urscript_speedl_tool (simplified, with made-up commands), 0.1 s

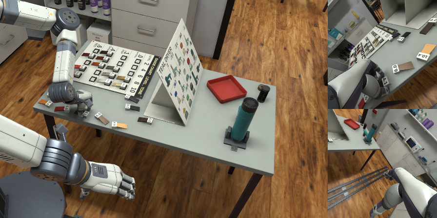R -81 740 398, 0 100 0, 96 0 27, 96, tips 15 -12 123, 21 106 124, 4 106 125, -13 107 122, -28 104 102. L -245 999 906, 0 100 0, -38 0 -93, 19, tips 15 -23 124, 16 -70 126, 6 -43 74, -10 -40 66, -21 -39 60. Base. Camera 1827, 7 72 69, 100 -9 0

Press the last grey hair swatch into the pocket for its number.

right: speedl(in_tool([0.000, 0.000, 0.000, 0.00, 0.00, 0.00]), a=5)
right: rq_move(0)
right: set_thumb([0.000, 0.000, 0.000])
right: set_index([0.000, 0.000, 0.000])
right: set_middle([0.000, 0.000, 0.000])
right: set_ring([0.000, 0.000, 0.000])
right: set_little([0.000, 0.000, 0.000])
left: speedl(in_tool([0.001, 0.001, 0.009, 0.00, 0.00, 0.00]), a=5)
left: rq_move(222)
left: set_thumb([0.000, 0.000, 0.000])
left: set_index([0.000, 0.007, -0.009])
left: set_middle([0.000, 0.000, 0.000])
left: set_ring([0.000, 0.000, 0.000])
left: set_little([0.000, 0.000, 0.000])
set_base([0.000, 0.000, 0.00])
